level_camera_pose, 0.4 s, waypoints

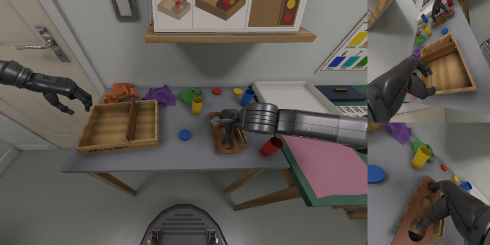R 167 439 306, 0 100 0, -6 0 100, 96, tips 15 -12 123, 23 106 124, 6 106 125, -10 40 66, -21 39 60. L -373 328 316, 0 100 0, -91 0 -42, 35, tips 15 -22 124, 24 -71 125, 6 -72 125, -10 -40 66, -22 -39 59. Base. Head 0 42. Camera 470, 0 79 62, 100 0 0
R542610327500600500494500600096t500500500i500500500m500500500r500500500l500500500 L407582329500600500409500458035t500500500i500500500m500500500r500500500l500500500 B500500500 E500500

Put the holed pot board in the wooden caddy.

R542611327t500502501i500497500m500499500l501500501 L407582329500600500409500458036t500501500
